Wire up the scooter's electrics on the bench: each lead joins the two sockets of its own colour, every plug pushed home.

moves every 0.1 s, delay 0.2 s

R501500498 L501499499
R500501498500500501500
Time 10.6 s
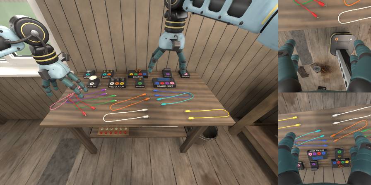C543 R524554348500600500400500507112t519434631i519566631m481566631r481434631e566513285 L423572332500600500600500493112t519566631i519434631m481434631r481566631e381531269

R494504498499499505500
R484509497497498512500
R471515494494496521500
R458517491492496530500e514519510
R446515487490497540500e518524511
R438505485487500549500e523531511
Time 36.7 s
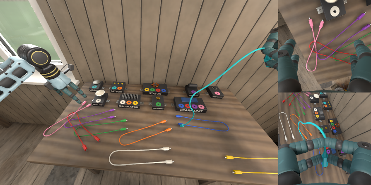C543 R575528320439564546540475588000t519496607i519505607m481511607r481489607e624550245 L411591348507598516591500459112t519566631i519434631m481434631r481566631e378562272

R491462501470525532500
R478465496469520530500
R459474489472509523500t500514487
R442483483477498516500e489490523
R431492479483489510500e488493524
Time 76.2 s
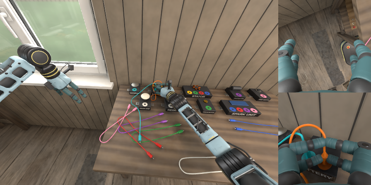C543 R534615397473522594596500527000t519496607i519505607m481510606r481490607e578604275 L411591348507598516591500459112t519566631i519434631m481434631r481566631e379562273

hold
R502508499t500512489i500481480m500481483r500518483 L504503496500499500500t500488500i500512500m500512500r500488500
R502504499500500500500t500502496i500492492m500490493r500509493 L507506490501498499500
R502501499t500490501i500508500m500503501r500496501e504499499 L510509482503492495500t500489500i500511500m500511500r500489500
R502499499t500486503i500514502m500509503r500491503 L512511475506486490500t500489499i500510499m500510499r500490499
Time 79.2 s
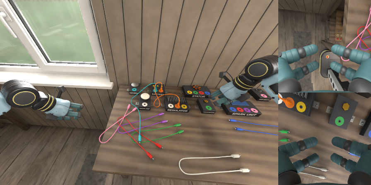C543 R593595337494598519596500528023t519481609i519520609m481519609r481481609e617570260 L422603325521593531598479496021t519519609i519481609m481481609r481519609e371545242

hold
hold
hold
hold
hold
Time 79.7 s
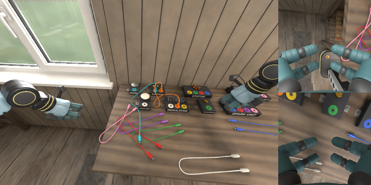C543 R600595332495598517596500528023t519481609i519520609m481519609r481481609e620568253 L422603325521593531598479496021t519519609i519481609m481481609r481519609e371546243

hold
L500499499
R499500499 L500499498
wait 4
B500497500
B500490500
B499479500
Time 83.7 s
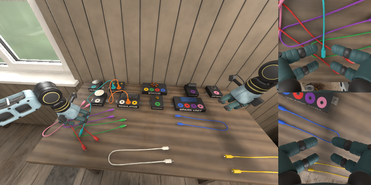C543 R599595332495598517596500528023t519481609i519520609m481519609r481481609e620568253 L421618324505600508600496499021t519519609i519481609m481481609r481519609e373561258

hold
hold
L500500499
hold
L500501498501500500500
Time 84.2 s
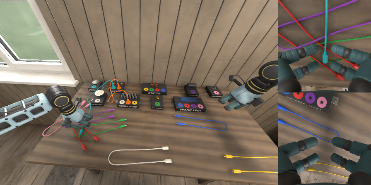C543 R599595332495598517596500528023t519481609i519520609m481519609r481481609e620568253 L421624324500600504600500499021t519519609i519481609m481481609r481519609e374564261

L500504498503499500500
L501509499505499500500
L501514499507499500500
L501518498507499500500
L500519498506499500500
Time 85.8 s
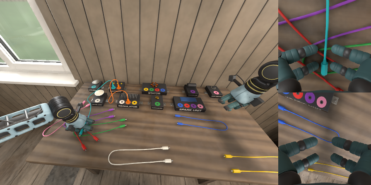C543 R599595332495598517596500528023t519481609i519520609m481519609r481481609e620568254 L421633324500599514600500501022t519519609i519481608m481481608r481518607e373564259

Lt500495500i500500499m500504501
Lt500495500i500499499m500504501
Lt500495500m500504501
Lt500495500m500504501
Lt500495500m500503502
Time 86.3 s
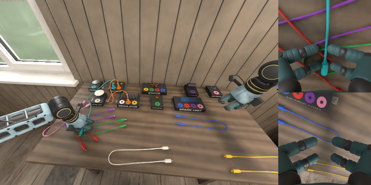C543 R599595332495598517596500528023t519481609i519520609m481519609r481481609e620568254 L421633324500599514600500501013t519511609i519482609m481486608r481519607e373564259

Lt500495500m500503502
Lt500495500m500498502
Lt500495500
Lt500496496i500507497m500505497r500495499
Lt500492491i500516490m500515490r500485492
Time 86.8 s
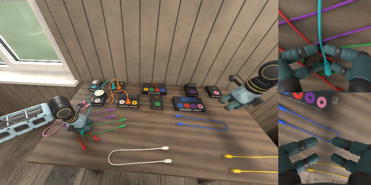C543 R599595332495598517596500528023t519481609i519520609m481519609r481481609e620568254 L421633324500599514600500501006t519504609i519482608m481491608r481518607e373564259

Lt500488486i500524480m500522480r500478483
Lt500488487i500523478m500521478r500477480
Lt500488488i500522479m500520479r500477481
Lt500489490i500519482
Lr500478482
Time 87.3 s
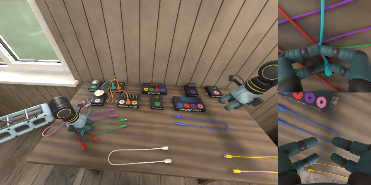C543 R599595332495598517596501528023t519481609i519520609m481519609r481481609e620568254 L421633324500599514600500501000t519499605i519489605m481494606r481516605e373564259

hold
Lt500491492i500517485m500518482r500479485
L499504499t500500498i500510493m500509492r500485493
L500503499502500500500t500512503i500500501m500496501r500495502
L500502499506500500500t500515504i500496503m500491503r500499504
L500502499507500500500t500515504i500494503m500491503r500499504
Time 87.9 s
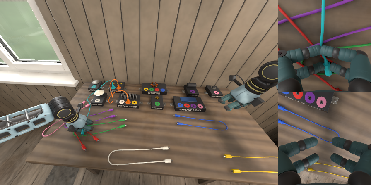C543 R599595332495598517596501528023t519481609i519520609m481519609r481481609e620568254 L421633324500599514600500501000t519500605i519489606m481494606r481516605e373564259

L499502499506500500500t500509502i500494503m500492503r500500504
Lt500503501i500496503m500493504r500500505
Lt500499500i500497502r500501505
Lm500495504r500502505
Lm500495504r500502505
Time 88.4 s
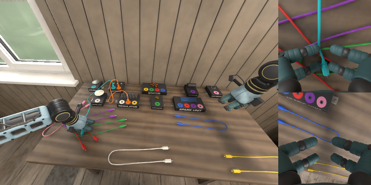C543 R599595332495598517596501528023t519481609i519520609m481519609r481481609e620568254 L422633324500598520600500501017t519517609i519484609m481486607r481514607e372562257

Lt500495500i500505500m500496503r500502504
Li500506499m500498502r500502502
Lt500495500i500506499
Lt500495500i500506499
Lt500495500i500506500
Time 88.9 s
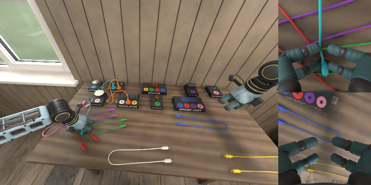C543 R599595332495598517596501528023t519481609i519520609m481519609r481481609e620568254 L422632324500598521600500501008t519511609i519487610m481485608r481513608e372562257

Lt500495500i500505500m500498502r500502502
Lt500495500i500505500
Lt500495500i500506499
Lt500495499i500506499
Lt500495499i500507498
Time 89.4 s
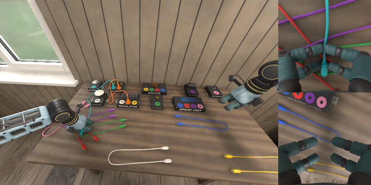C543 R599595332495598517596501528023t519481609i519520609m481519609r481481609e620568254 L422633324500598521600500501000t519505610i519492610m481485607r481514607e372562257

Lt500498498i500503497m500499502
Lt500491492i500513488m500509496r500491496
Lt500485485i500522477m500518487r500482487
Lt500482480i500526468m500522479r500478479
Li500525469m500520481r500480482
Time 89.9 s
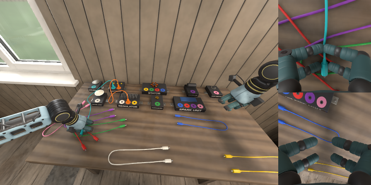C543 R599595332495598517596500528023t519481609i519520609m481519609r481481609e620568254 L422633324500598521600500501000t519504610i519493611m481488606r481513606e372562257

Li500525469m500519482
hold
Lt500484483i500523472m500517484r500482485
L500500499t500494491i500513485m500510493r500490494
L500499499t500509497i500496495m500497501r500502501
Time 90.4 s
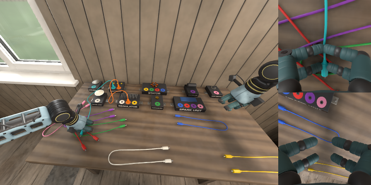C543 R599595332495598517596500528023t519481609i519520609m481519609r481481609e620568254 L422633324500598521600500501000t519504610i519493611m481490605r481511605e372562257

Lt500515499i500488498m500492503r500508504
L500499499t500516501i500485500m500491503r500509504
L500498499t500509502i500489502m500491504r500509504
L500496499i500495501m500492504r500508504
L500494499
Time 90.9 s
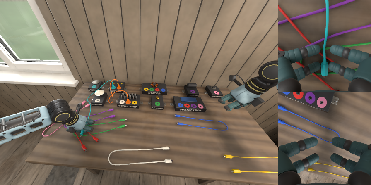C543 R599595332495598517596500528023t519481609i519520609m481519609r481481609e620568254 L422632324500598521600500501020t519519609i519483608m481484607r481516607e372562257

L499490499
L499485499m500501500r500499500
L500481499m500503499r500497499
L501480499
L500483499
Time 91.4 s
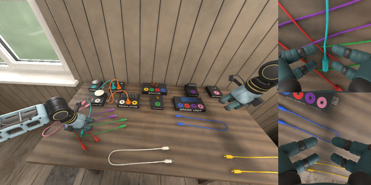C543 R599595332495598517596500528023t519481609i519520609m481519609r481481609e620568253 L422629324500598521600500501023t519520609i519481609m481478610r481522610e372561256

hold
L499495500
hold
hold
L500500499
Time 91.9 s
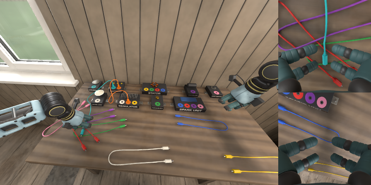C543 R599595332495598517596500528023t519481609i519520609m481519609r481481609e620568253 L422623324500598521600500501023t519520609i519481609m481480610r481520609e372559256

hold
L500503499497499500500
L500508499494499500500
L501514499490498500500
L501519498488498500500
L501521498489498500500
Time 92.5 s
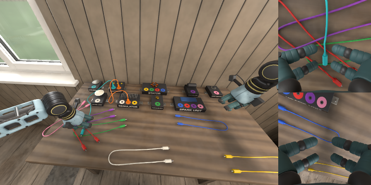C543 R599595332495598517596500528023t519481609i519520609m481519609r481481609e620568254 L422625324500599517600500502023t519520609i519481609m481480609r481520609e372561257

L500521498492499500500
L500518498
L500513498
Li500500501
L499508499499500500500
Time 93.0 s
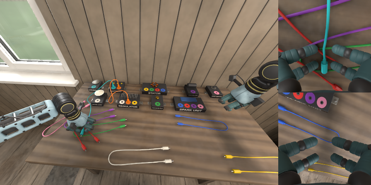C543 R599595332495598517596500528023t519481609i519520609m481519609r481481609e620568253 L423633323500600504600500504023t519519609i519481608m481480609r481519609e375568262

L499507499t500500501i500501502
hold
Li500501503r500501502
Lm500501500
Lt500496501i500499502m500505500r500496502
hold
Lt500501500m500505500r500496501
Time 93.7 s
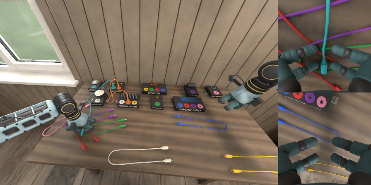C543 R599595333495598517596501528023t519481609i519520609m481519609r481481609e620568254 L422633324500600504600500504022t519519608i519481608m481481609r481519608e375568263

Lt500502500i500499501m500505500r500502501
Lm500505500
Lm500505500
Lm500505500
Lm500505500
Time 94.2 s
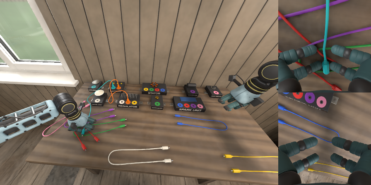C543 R599595332495598517596501528023t519481609i519520609m481519609r481481609e620568254 L423633324500600504600500504023t519518608i519480607m481488609r481518607e375568263

Lt500500501i500501501m500502499r500499501
Lt500494497i500509496m500509493r500491495
Lt500488492i500518488m500516484r500482487
Lt500483487i500524480m500521476r500476479
Li500520484m500521477r500476480
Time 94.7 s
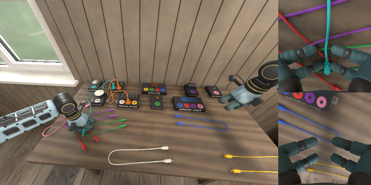C543 R599595332495598517596501528023t519481609i519520609m481519609r481481609e620568254 L422633324500600504600500504018t519516607i519482606m481493608r481517606e375568263

Lt500488490i500513491m500523477r500475480
Lt500490491i500510494m500524477
Lr500475480
hold
Lt500490491
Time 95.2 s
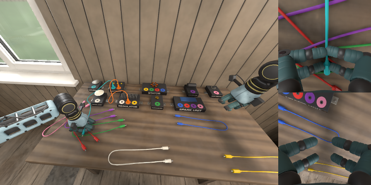C543 R599595332495598517596500528023t519481609i519520609m481519609r481481609e620568254 L423634324500600503600500504000t519507604i519496600m481494607r481516606e375568263

Lm500524475r500474478
hold
Lt500489491i500511492
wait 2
L499497499t500489490
L500487499r500473478
L500472500502501500500i500512491m500525473r500473477
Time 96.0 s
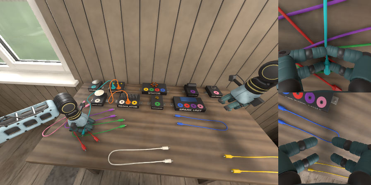C543 R599595332495598517596501528023t519481609i519520609m481519609r481481609e620568254 L423634324500600503600500504000t518507606i519496601m481494608r481516606e375569263

L501457501504502499500m500526471
L500445511510503497500m500527469r500474475
L499439524516505495500t500488489
L496445541521507493500m500527468
L494456554524509493500i500513490
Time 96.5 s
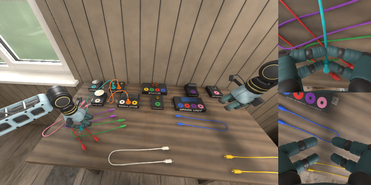C543 R599595332495598517596500528023t519481609i519520609m481519609r481481609e620568253 L423621325501600508600499502000t518507606i519496601m481493611r481514608e374564261

L493468562528509493500r500473474
L493475565530509493500
L493479565532509493500e501499503
L492480565533508494500e502502505
L491480564534507495500e503507506
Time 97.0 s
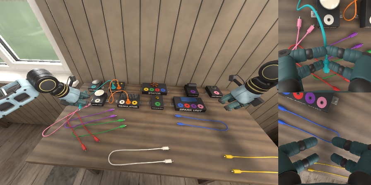C543 R599595332495598517596500528023t519481609i519520609m481519609r481481609e620568253 L421602348514590541599490488000t518507606i519496601m481493612r481514609e373561260

L491481564534507495500m500528467
L492483564534506496500
L491487565533505497500
L491498565531504497500
L492512563528503497500m500528466
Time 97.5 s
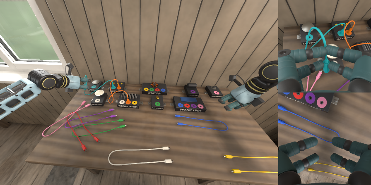C543 R599595332495598517596500528023t519481609i519520609m481519609r481481609e620568253 L418593377527561575596492472000t518507606i519496602m481493612r481514609e375565265

L492528554523501497500
L492539544518499497500m500528465
L493540530511498498500
L495534519506498499500
L498522509
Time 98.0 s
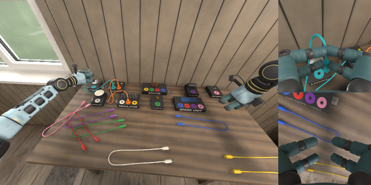C543 R599595332495598517596500528023t519481609i519520609m481519609r481481609e620568253 L415598403534528590594499465000t518507606i519496602m481493613r481514609e387580277

hold
hold
hold
hold
hold
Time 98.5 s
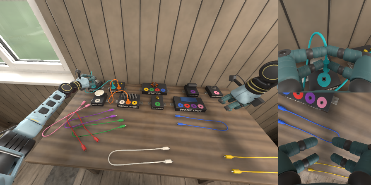C543 R599595332495598517596500528023t519481609i519520609m481519609r481481609e620568253 L414607408533523592594500466000t518507606i519496602m481493613r481514609e395588281

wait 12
L499503498
L498506498501500501500
L497509497501500502500
L497510497
L498509498500501502500
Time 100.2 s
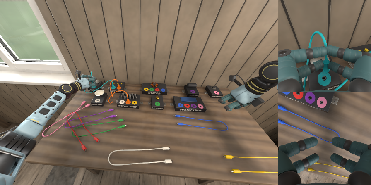C543 R599595332495598517596500528023t519481609i519520609m481519609r481481609e620568253 L413608408532522592594501467000t518507606i519496602m481493613r481514609e395589281

L499508499
L499507499
L500506500
L500505500
L500504500
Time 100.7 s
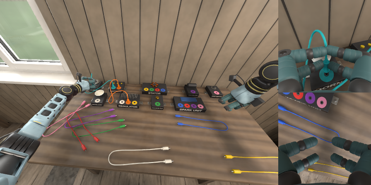C543 R599595332495598517596500528023t519481609i519520609m481519609r481481609e620568253 L412612408533523592594503466000t518507606i519496602m481493613r481514609e397591281

L500504499
L500505498
L499506497
L499508495
L499510494
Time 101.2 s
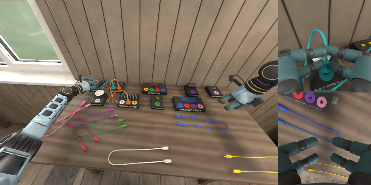C543 R599595332495598517596500528023t519481609i519520609m481519609r481481609e620568254 L412613408532523592594503466000t518507606i519496602m481492613r481513609e398592282

L499512494500500500500
L499513495
L499513495
L499513496t500488488
L500514497
